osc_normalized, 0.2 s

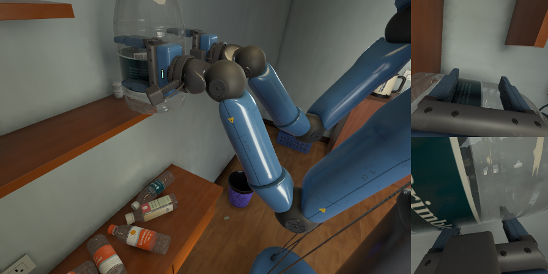R 631 105 636, 100 8 0, 0 0 100, 78. L 615 285 635, 99 11 0, 0 0 100, 78. Camera 245 600 760, 39 -73 -56, -86 -50 6

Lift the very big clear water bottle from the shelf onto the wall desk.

[-0.046, -0.280, 0.002, 0.002, 0.001, -0.011, -0.66, -0.037, -0.281, -0.002, 0.001, -0.001, -0.006, -0.66]
